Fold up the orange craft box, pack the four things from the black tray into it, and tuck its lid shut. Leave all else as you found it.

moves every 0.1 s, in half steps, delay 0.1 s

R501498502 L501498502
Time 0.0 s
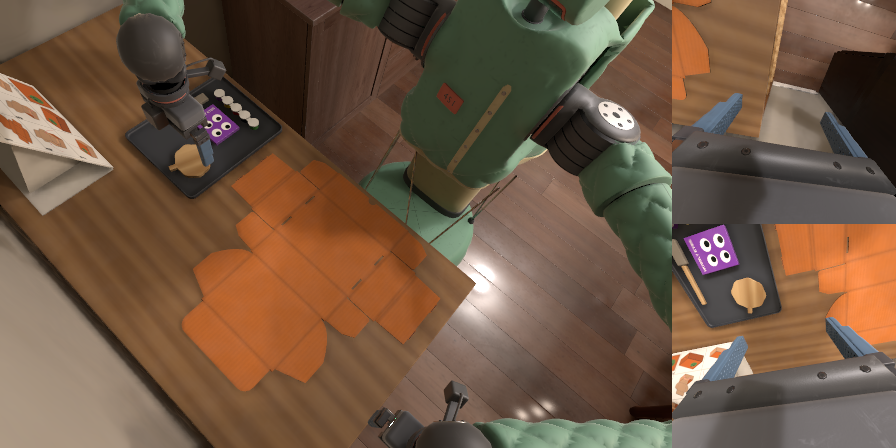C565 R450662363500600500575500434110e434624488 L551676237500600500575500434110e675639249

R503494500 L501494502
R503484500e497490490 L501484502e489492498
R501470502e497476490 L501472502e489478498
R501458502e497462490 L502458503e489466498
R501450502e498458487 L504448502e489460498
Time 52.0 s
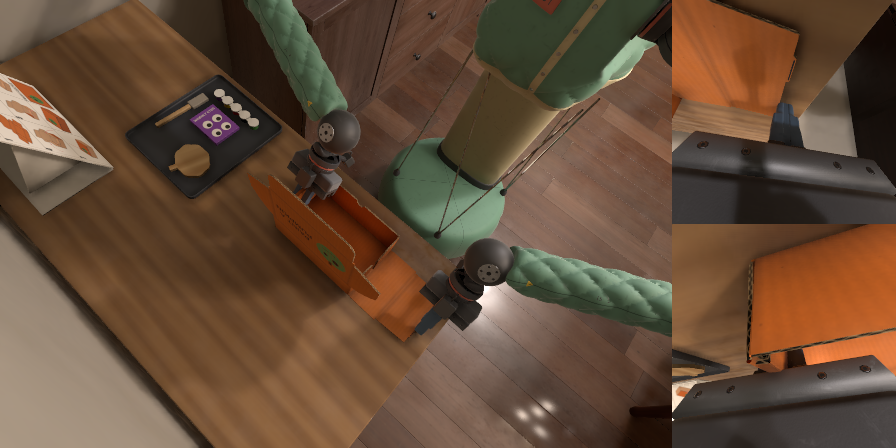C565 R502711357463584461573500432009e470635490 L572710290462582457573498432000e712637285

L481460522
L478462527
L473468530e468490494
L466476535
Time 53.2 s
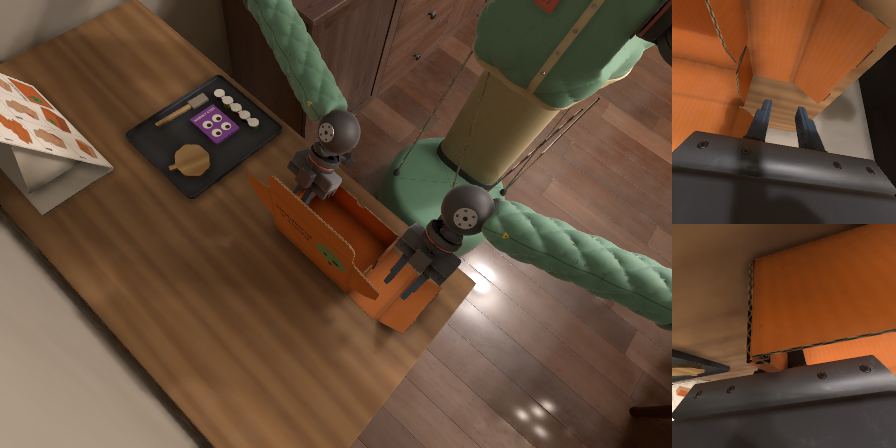C565 R502711357463584461573500432009e470635489 L553690308461582458572499431043e689632283

L465490536500500500510
L467500532
L470504530501500502510
L473512528
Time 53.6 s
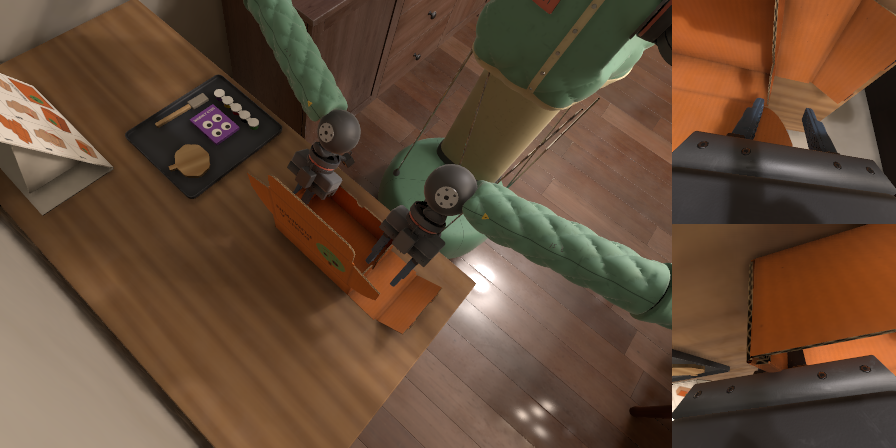C565 R502711357463584461573500432009e470635489 L545689315461582458573500431064e679633284

L480518523
L482522519e468512507
L486526515498500501495
L491528512
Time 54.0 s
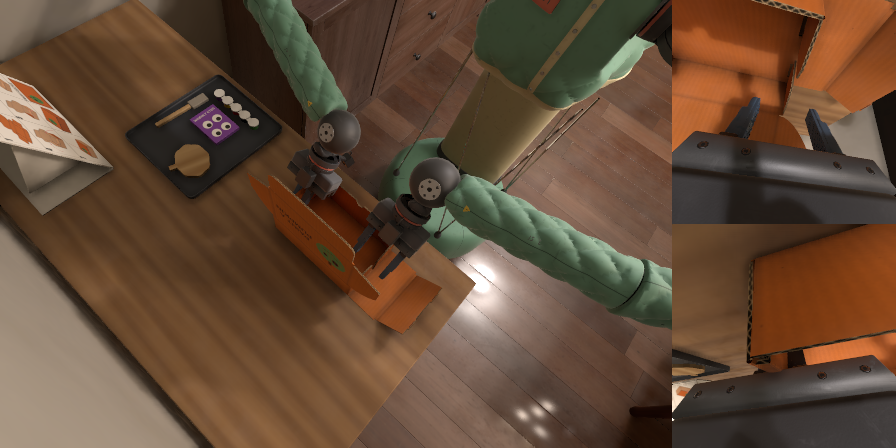C565 R502711357463584461573500432009e470635489 L541693319461582459573500431065e673636285

L494532509500500500486
L498532504
L500532500500500500491
L505530496
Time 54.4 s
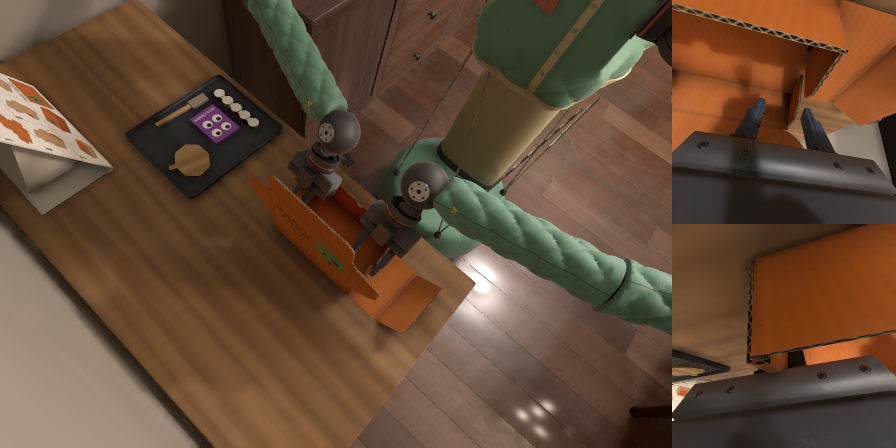C565 R502711357463584461573500432009e470635489 L539700321461582458573500431042e672640287

L508530497500500500490e502516503
L508528497e501510502
L506524495500500500488
L508518494
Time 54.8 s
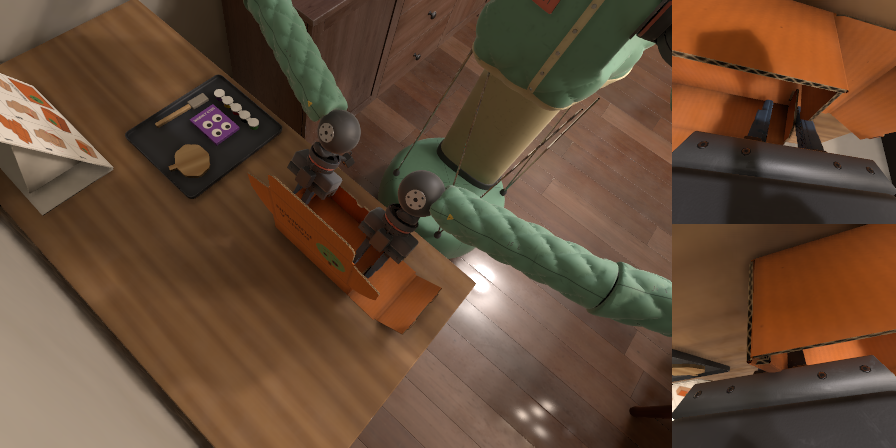C565 R502711357463584461573500432009e470635489 L540706320461582458573500431022e673642287

L511518494500500500489
L512514496
L509514498500500500497
L507514500
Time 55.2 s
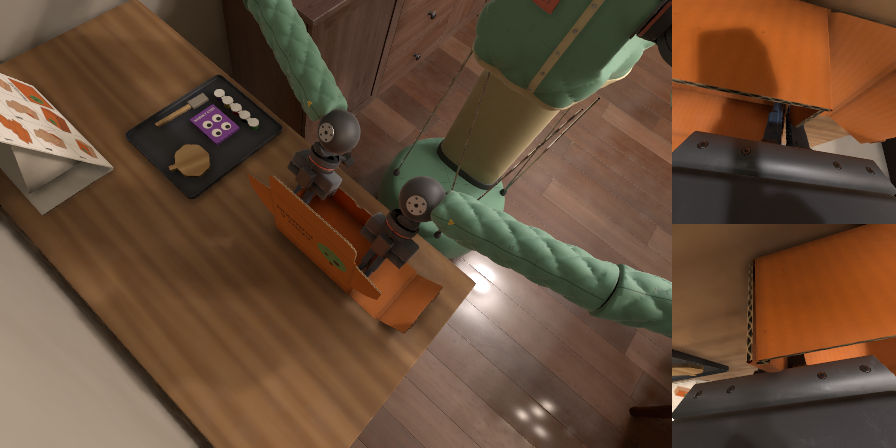C565 R502711357464584460574500432009e470635489 L541707318461582458573499432005e675643287

L501514504501502502504
hold
hold
hold
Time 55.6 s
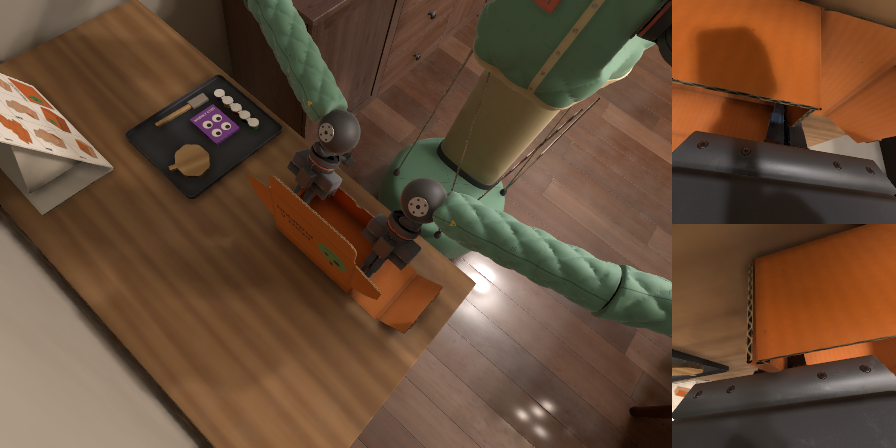C565 R502711357464584460574500432009e470635489 L542707318461582458573499432007e675643287

L504512505
hold
hold
L505510504500500500500
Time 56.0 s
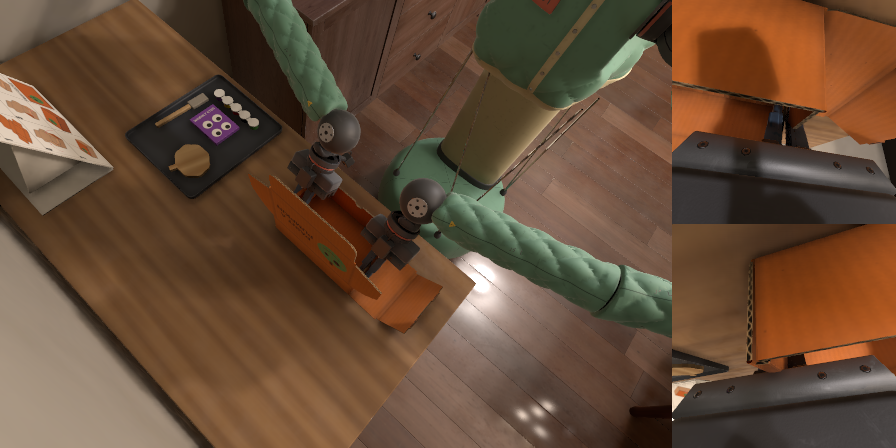C565 R502711357464584460574500432009e470635489 L541708318461582458573500431006e675643287

L505516504
L504524505
R496510498492504506510 L504532505
R496498498492504506503 L506540505
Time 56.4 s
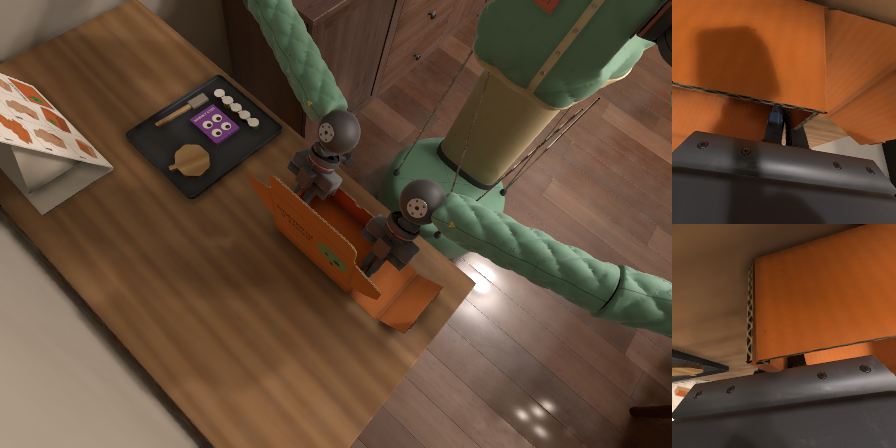C565 R502711357464584460574500432009e470635489 L541708318461582458573500431007e674643287

R498478497493502508518 L508544507
R498454497494498509500 L508546507
R502424496500492510512e495466496 L510546507
R505400496504486512500e492446496
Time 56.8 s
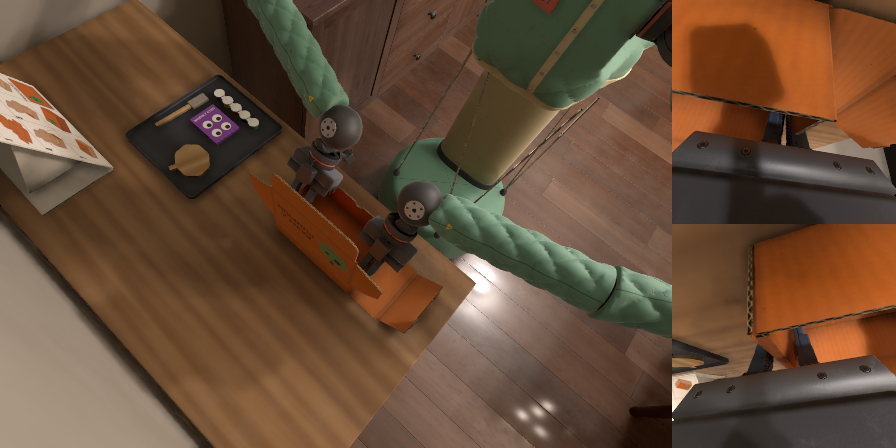C565 R502703357461582458575502434030e469632490 L540709318462583459573499431007e674644287

R508398494506480515505e494444489
R507416492510476517500e496452485
R507440490513474518505e497458482 L509544508498500504506
R506448488514472519500e499460478
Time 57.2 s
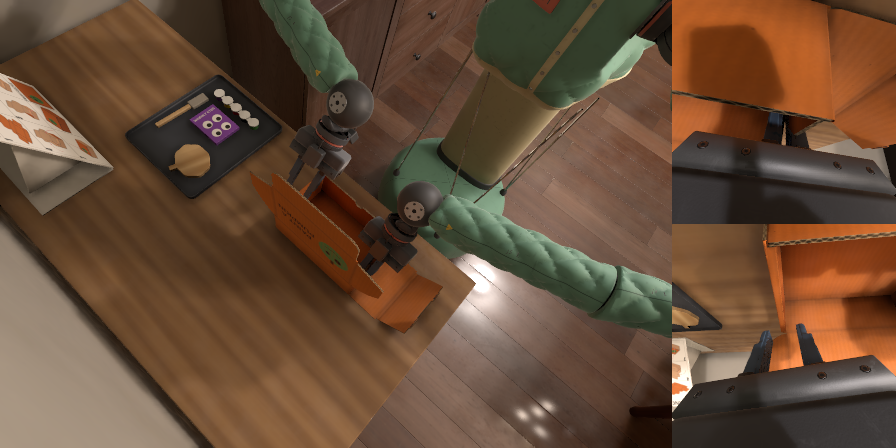C565 R503686355459580457584515448040e468621488 L541710318462583459573500431007e674644287

R508452487514472522506e499460476 L510544507
R509454488514472522500
R509454488516472521505
R507452490516472521500
